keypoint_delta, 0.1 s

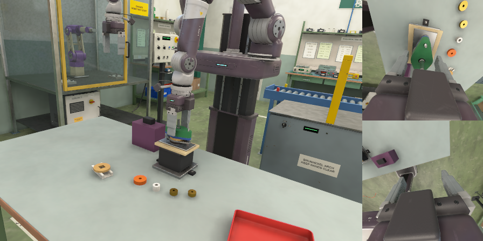R -295 68 1122, -1 100 1, -77 -1 63, 94. L 11 289 780, -1 100 0, -56 -1 -83, 70. Base. Camera 438, 2 31 95, 100 -7 0

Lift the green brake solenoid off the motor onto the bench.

R500500500 L499500500516500522487499479 B500500500
